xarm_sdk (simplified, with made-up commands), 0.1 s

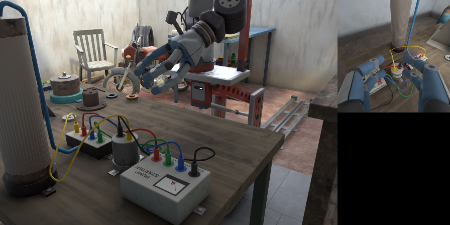R 930 279 218, 73 -41 -55, -49 -87 0, 40, tips 18 -28 147, 18 28 146, -18 28 146, -18 -28 147. Camera 1405 703 395, -73 -57 -38, -61 80 -1
arm.set_servo_cartesian([930.1, 279.4, 218.4, 179.7, -56.7, -28.9])
arm.set_gripper_position(270)
arm.move_thumb(18.3, -28.0, 146.6)
arm.move_index(18.4, 28.0, 146.3)
arm.move_middle(-18.4, 28.0, 146.5)
arm.move_ring(-18.4, -27.9, 146.8)

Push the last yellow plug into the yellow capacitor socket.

finish()
